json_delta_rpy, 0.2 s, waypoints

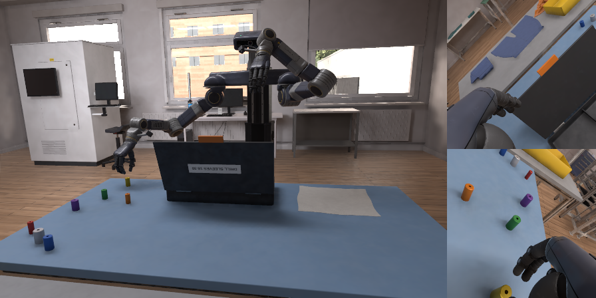R 554 -483 81, 0 0 -100, 98 -20 0, 28, tips 15 25 124, 23 67 125, 6 68 125, -10 40 65, -21 39 59. L 466 135 444, 0 0 -100, -100 0 0, 96, tips 15 12 123, 21 -106 124, 4 -106 125, -13 -107 122, -28 -104 102. Base. Camera 1670 458 470, -91 -36 -21, -36 93 -3

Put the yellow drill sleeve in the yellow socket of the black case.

{"right": {"position": {"x": 0.3, "y": -0.1, "z": -7.1}, "rotation": {"roll": 0.1, "pitch": 0.1, "yaw": -1.6}, "grip": 0.23, "thumb": {"thumb_x": 0.0, "thumb_y": 3.2, "thumb_z": -0.2}, "index": {"index_x": 0.0, "index_y": -0.1, "index_z": 0.0}, "middle": {"middle_x": 0.0, "middle_y": -0.2, "middle_z": 0.0}, "ring": {"ring_x": 0.0, "ring_y": 0.0, "ring_z": 0.6}, "little": {"little_x": 0.1, "little_y": 0.5, "little_z": 0.0}}, "left": {"position": {"x": 0.2, "y": -0.1, "z": -0.1}}, "base": {"forward": 0.1, "left": -0.1, "turn_left": 0.0}}
